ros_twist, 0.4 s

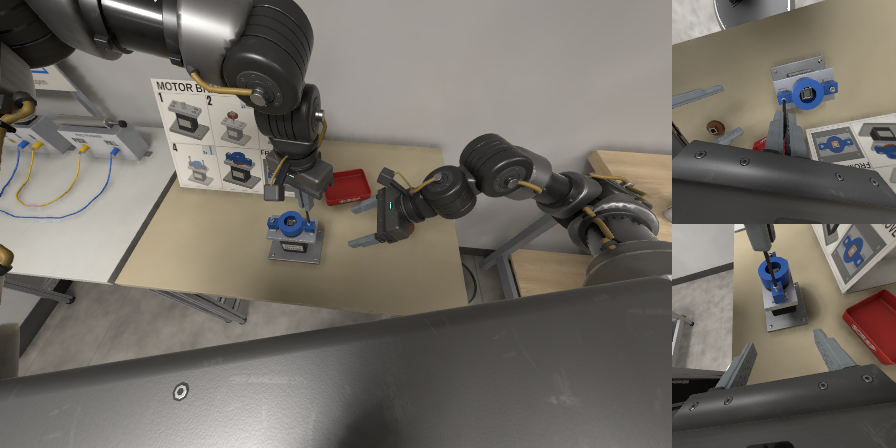R 387 -96 992, 18 71 -68, 97 -25 0, 80. L 419 9 1060, 0 0 -100, 65 76 0, 5. Base. Head -8 59. Camera 117 -10 1466, 51 -7 -86, -15 -99 0

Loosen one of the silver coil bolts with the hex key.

right_twist: {linear: {x: 0.000, y: 0.000, z: 0.000}, angular: {x: 0.00, y: 0.00, z: 0.00}}
right_gripper: {position: 0.080}
left_twist: {linear: {x: -0.002, y: -0.002, z: 0.007}, angular: {x: 0.00, y: 0.01, z: -1.77}}
left_gripper: {position: 0.000}
cmd_vel: {linear: {x: 0.000, y: 0.000}, angular: {z: 0.000}}
head: {pan: 0.00, tilt: 0.00}
